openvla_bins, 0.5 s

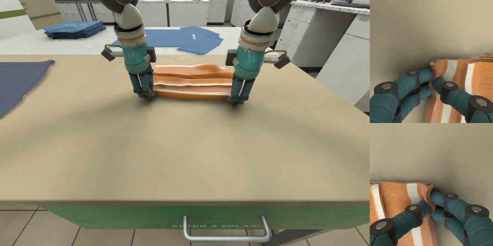R 142 -75 413, 2 57 82, -12 81 -57, 0, tips 0 -9 146, 12 6 147, -12 6 147. L -108 -95 435, 3 57 82, 12 -82 57, 0, tips 0 9 146, 12 -5 147, -12 -5 148. Base. Head 0 43. Camera 438, 0 -73 -68

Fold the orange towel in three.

128 127 130 128 128 128 0 128 128 128 128 128 128 128 128 128 128 127 130 128 128 128 0 128 128 128 128 128 128 128 128 128 128 128 128 128 128
